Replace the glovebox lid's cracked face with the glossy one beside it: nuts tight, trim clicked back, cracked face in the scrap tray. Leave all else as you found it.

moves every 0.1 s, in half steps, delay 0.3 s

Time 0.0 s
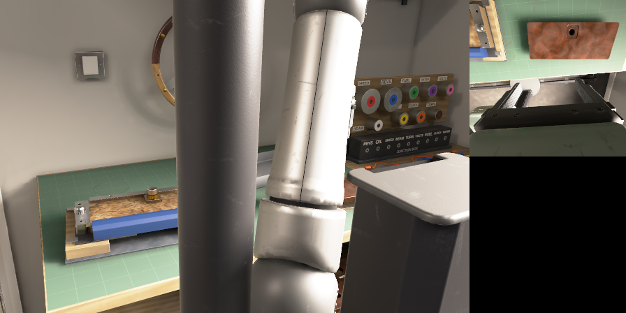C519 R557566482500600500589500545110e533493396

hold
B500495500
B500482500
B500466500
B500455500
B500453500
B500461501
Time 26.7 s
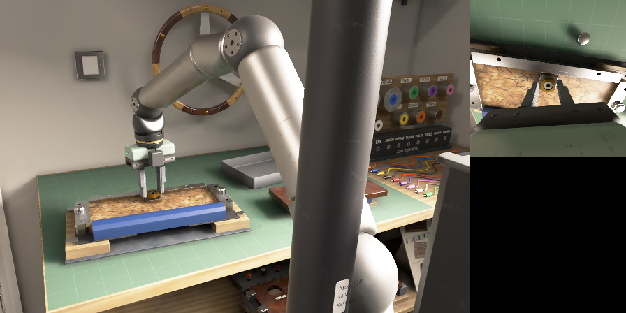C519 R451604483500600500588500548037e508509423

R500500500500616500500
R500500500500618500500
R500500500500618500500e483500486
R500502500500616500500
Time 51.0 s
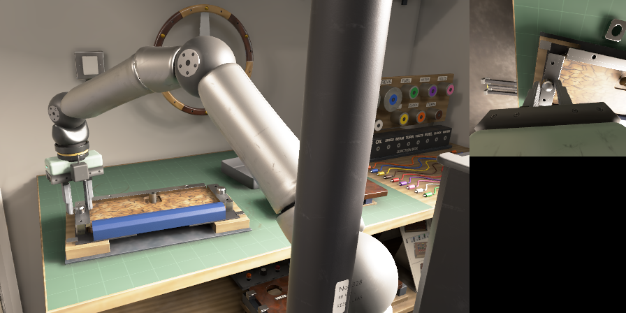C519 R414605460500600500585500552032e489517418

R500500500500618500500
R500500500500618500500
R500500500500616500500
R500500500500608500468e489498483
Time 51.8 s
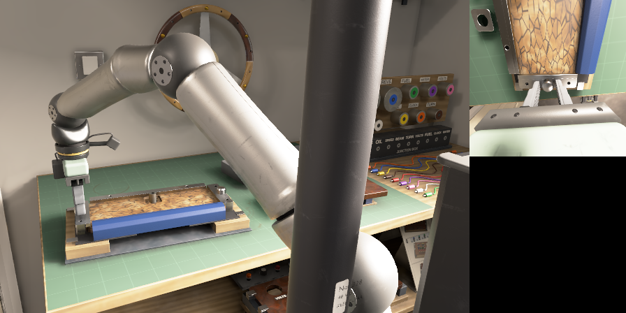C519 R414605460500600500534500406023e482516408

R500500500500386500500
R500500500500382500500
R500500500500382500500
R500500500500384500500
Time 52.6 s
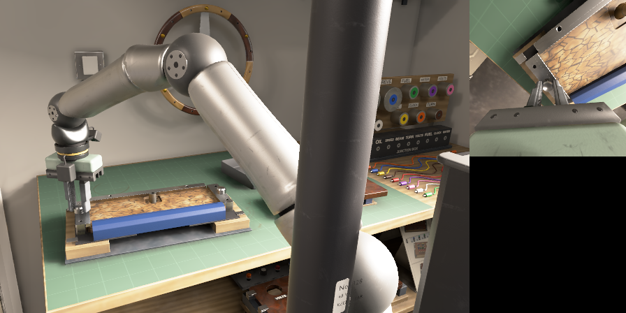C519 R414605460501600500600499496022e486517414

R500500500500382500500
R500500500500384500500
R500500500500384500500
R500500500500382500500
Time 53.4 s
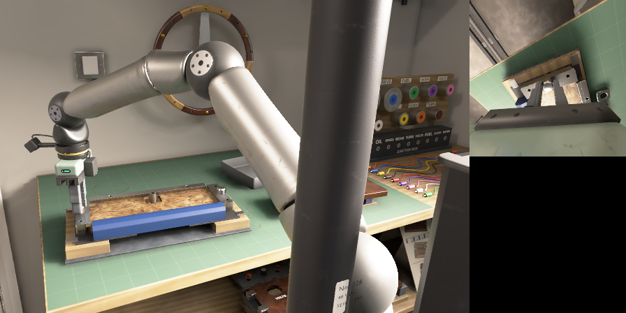C519 R414605460500600500481500598022e494520425

R500500500500384500500
R500500500500384500500
R500500500500382500500
R500500500500390500500
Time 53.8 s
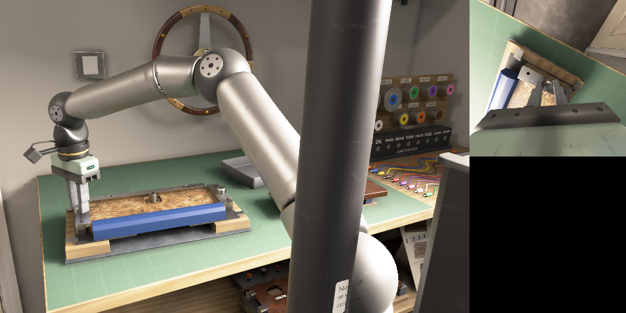C519 R414605460500600500411500547022e497523431

R500500500500432500500
hold
hold
R500500500500500500500
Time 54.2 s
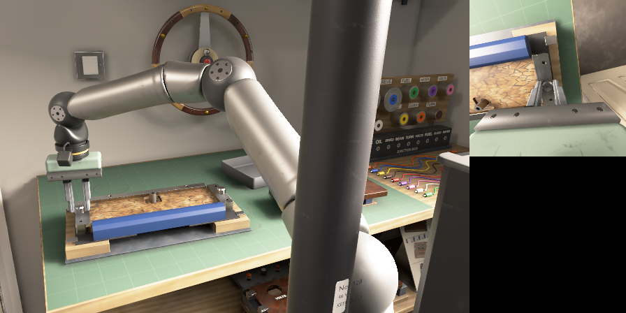C519 R414605460500600500407500462022e499527435

R500500500500500500510
R500500500500502500500
R500500500500512500500
R500500500500552500500
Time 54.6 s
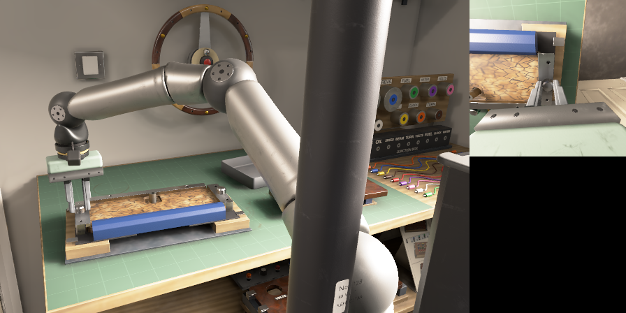C519 R414604460500600500412500453022e499528436

R500500500500594500500
R500500498500614500500e491486484
R500500500500618500500
R500500500498618500500
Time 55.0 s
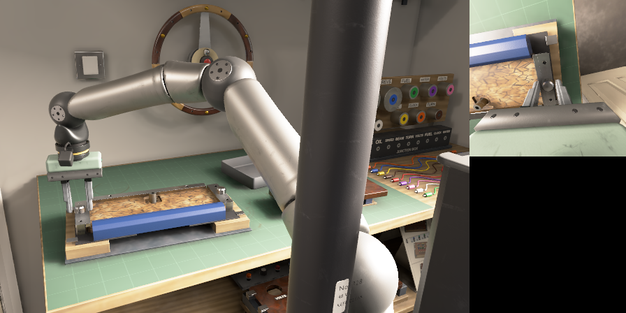C519 R414605460500600500402500479032e499527435

R498498500500618500500
R500500500500616500500
R500500500500616500500
R500500502500618500500
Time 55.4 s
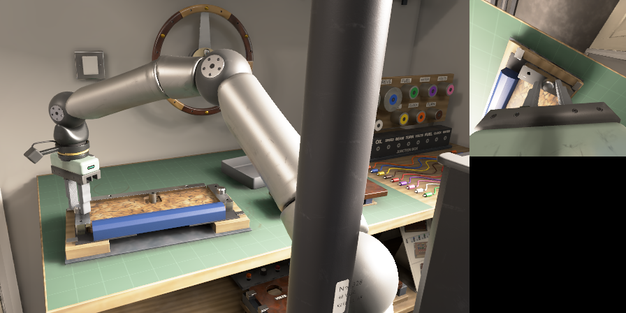C519 R414605460500600500423500563032e497523430

R500500500500618500500
R500500498500616500500
R500500500500616500500
R500500500500618500500
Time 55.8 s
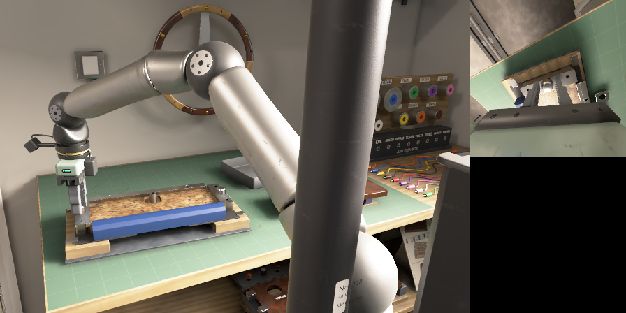C519 R414605460500600500502500600032e493520425

R500500500500618500500e487494483
R500498500500616500500
R500500500500616500500
R500500500500618500500
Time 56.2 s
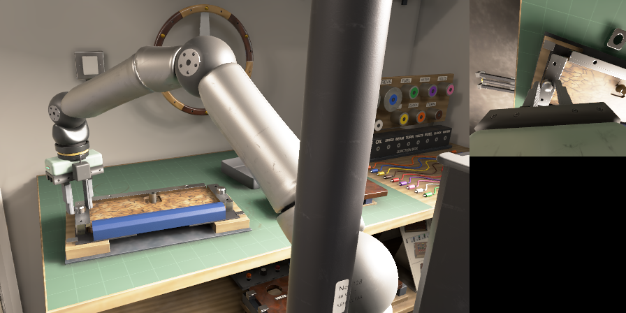C519 R414605460500600500579500561032e490518419

R500500500500618500500
R500500500500616500500
R500500500500616500500
R500500502500616500500
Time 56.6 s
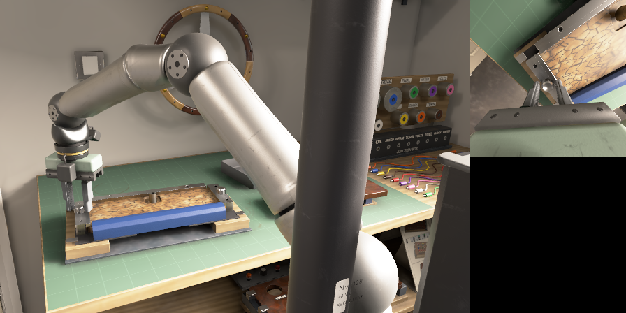C519 R414604460500600500597500476032e486517414

R500500500500608500468
R500500500500566500500
R500500500502512500500
R500500500502452500500
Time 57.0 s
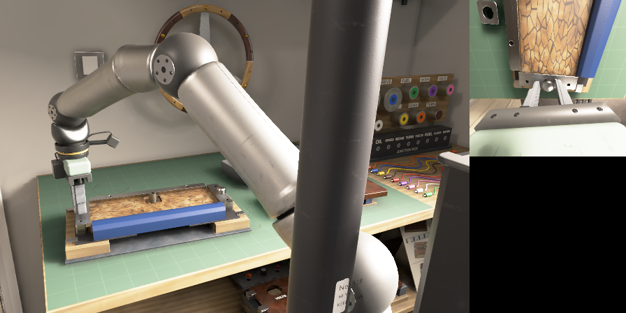C519 R414604460500600500543500410031e482516409

R500500500500404500500
R500500500500384500500
R500500500500382500500
R500500500500384500500e522504530
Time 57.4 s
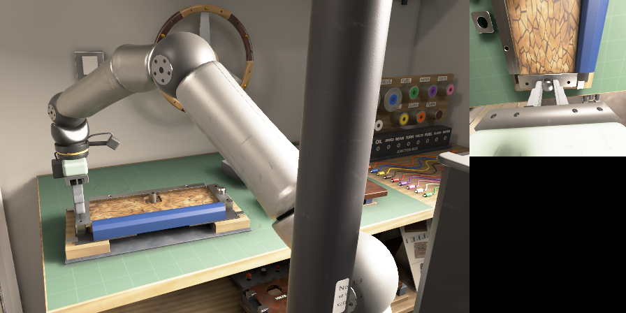C519 R414604460500600500550500413022e482516408

R500500502500384500500
R500500502500382500500
R500500502500382500500
R500500502500384500500
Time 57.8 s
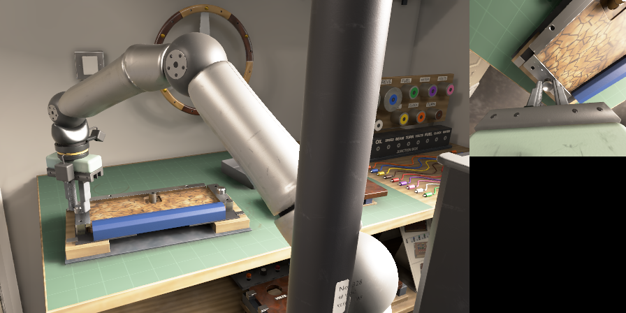C519 R414604460500600500599500485022e486516413

R500500502500384500500
R500500500500384500500
R500500500500382500500
R500500500500382500500
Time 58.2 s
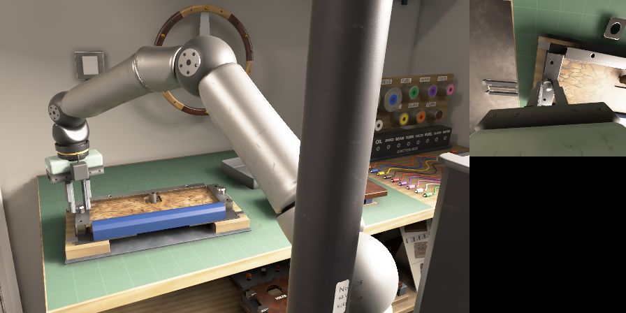C519 R414604460500600500573500568022e490518419

R500500500500382500500
R500500500500384500500e516514528
R500500500500384500500
R500500500500382500500
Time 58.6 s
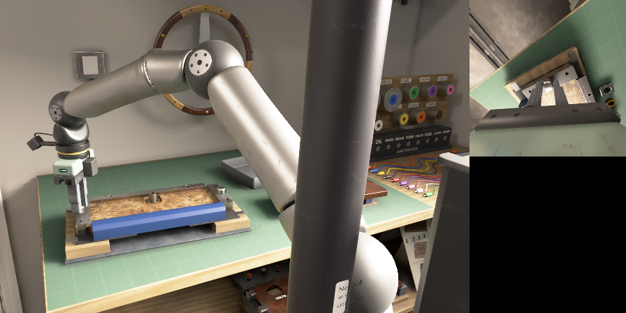C519 R414604460500600500492500600022e493519424

R500500500500382500500
R500498500500384500500
R500498500500384500500
R500494500500382500500e515520526
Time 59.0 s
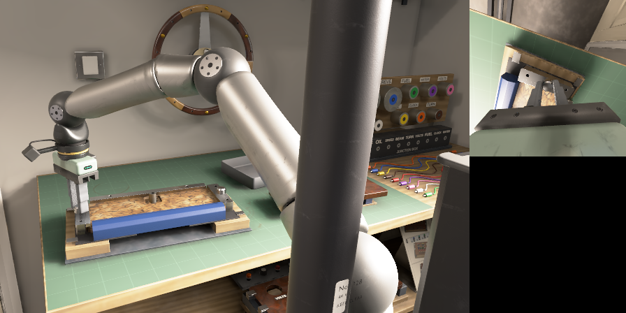C519 R414604460500600500417500556022e496523429

R500492500500390502500
R500498500500432500500
hold
R500500500500498500500
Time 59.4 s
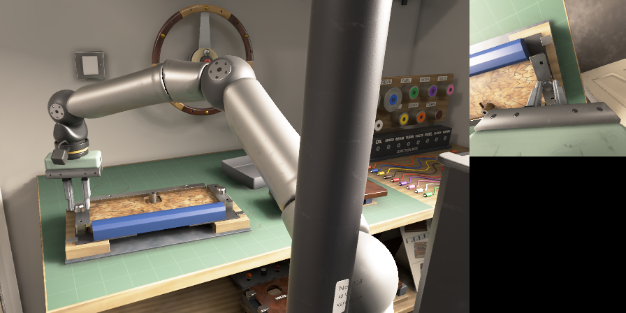C519 R414603460500600500404500471022e499526434

hold
R500498498500504500500
R501490494500520500500
R504480484500542500500
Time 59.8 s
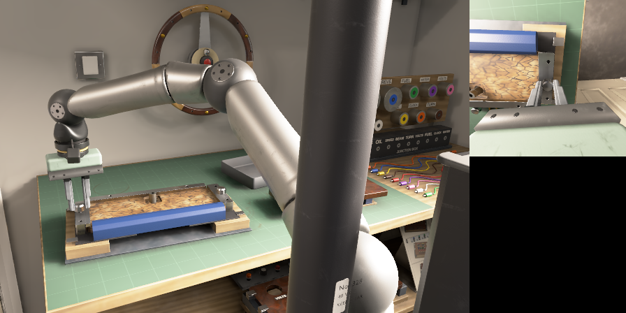C519 R414603460500600500412500453022e500528436

R511480459500560500500
R519486433500572500500
R526496414500576500500
R528508404498578500500
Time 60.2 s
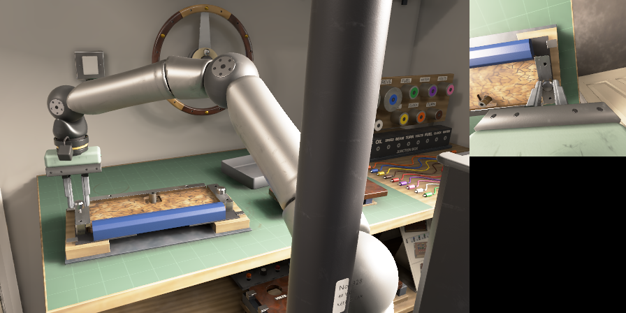C519 R415601457500600500403500474022e500525434

R528522404498578500500
R527534408498578500500
R524552419498578500500
R518564437500576500500
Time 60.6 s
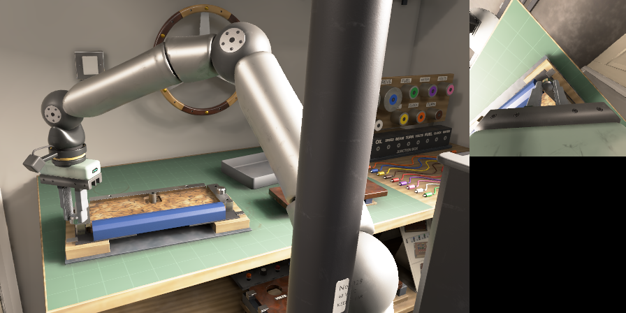C519 R420601438500600500405500531022e504512424

R511560461500570500500
R504546482500562500500
R501532494498538500500
R500518498
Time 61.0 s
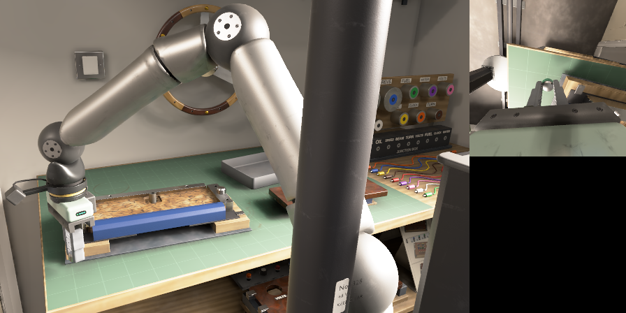C519 R425613422500600500438500578022e502506414

R502508502500502500500e500506508
hold
R500500500
hold
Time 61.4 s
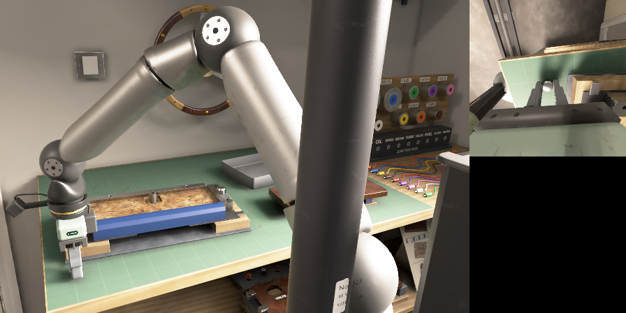C519 R426619420500600500458500591022e498507412

R500500500500500500510
hold
hold
hold
R500498500
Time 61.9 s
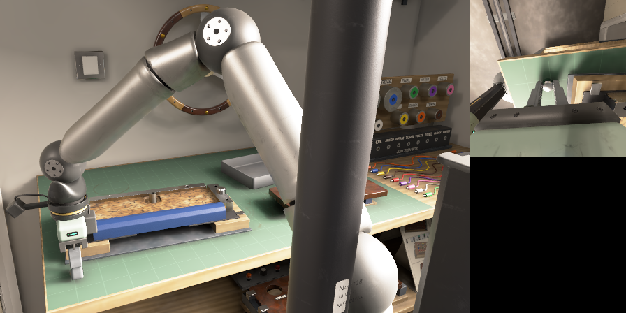C519 R426619420500600500458500591022e498507413

R500486500
R500468502500504500512
R495446511500520500500
R492432525500542500500
R487434548500562500500
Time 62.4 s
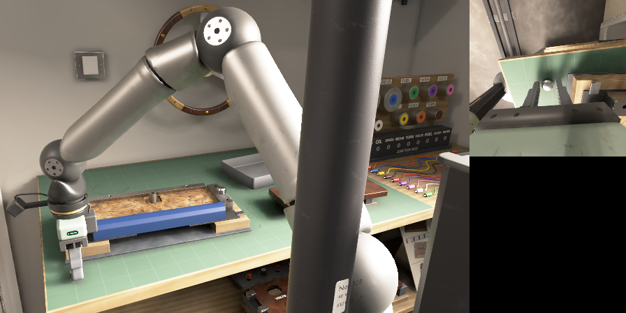C519 R426618421500600500458500591032e499507413

R482444570500574500500
R479460581500580500500
R478472587500582500500
R475484593500582500500
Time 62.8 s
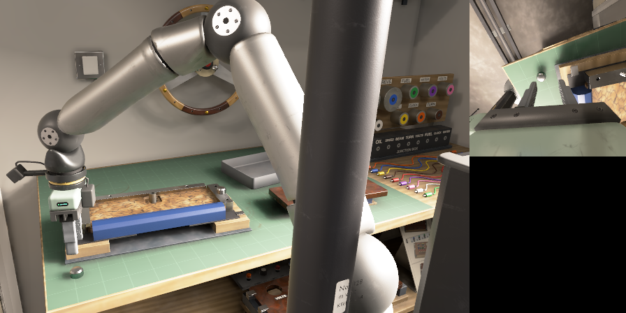C519 R424605427500600500487500599044e502503409

R475494591500582500500
R480504578500580500500
R484510560500578500500
R490512537500566500500
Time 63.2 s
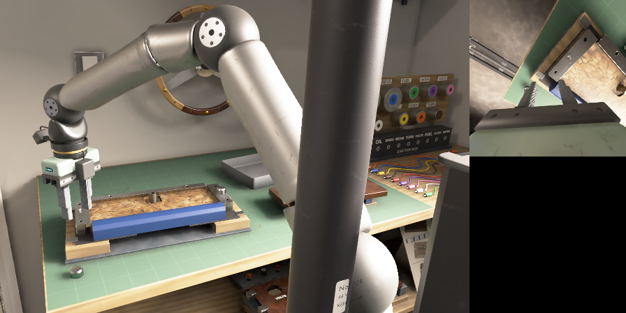C519 R419598446500600500547500588044e497507412

R494512517500550500500
R499508506502528500500
hold
hold
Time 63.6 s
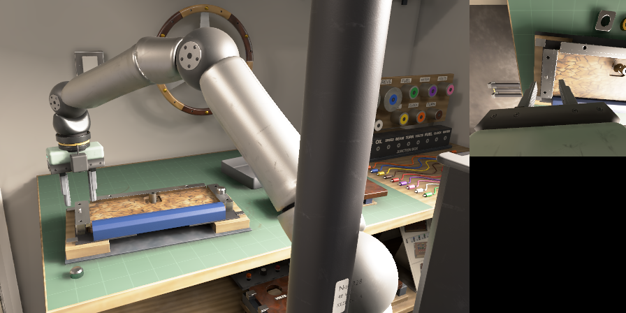C519 R415599459500600499588500548044e490515416

hold
R502512502
R502522502
R500528500
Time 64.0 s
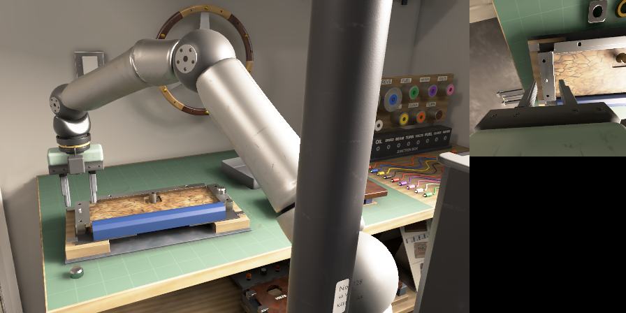C519 R415600460500600500593500536044e489515415

R500526500
R500520500
R500514500
hold
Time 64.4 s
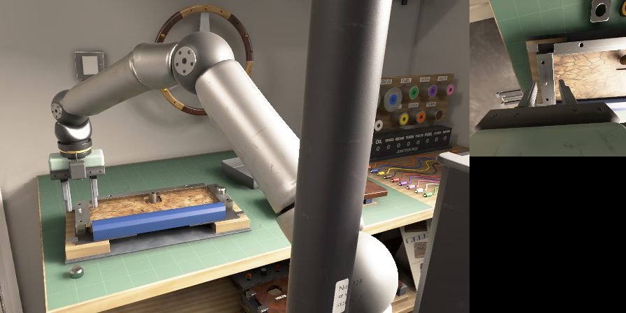C519 R415604460500600500593500537044e489516416

hold
R500500500500500500460
R500500500500500500460
R500500500500500500468
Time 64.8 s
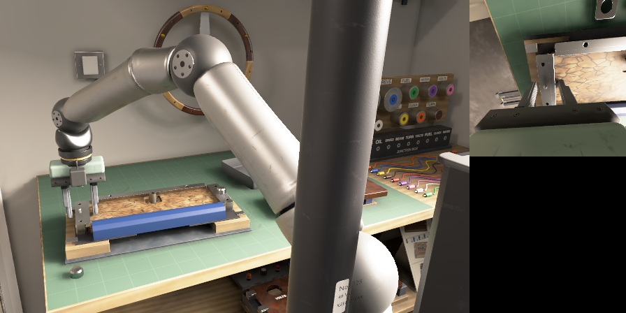C519 R415608460500600500593500537044e488517416

hold
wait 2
R500486500
R500470500
R502454500
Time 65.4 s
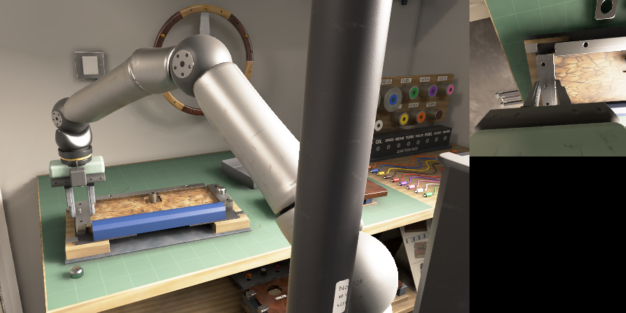C519 R415608460500600500593500537030e488517416

R505446505e516488502
R522450528e522490511
R545462555
R558476571
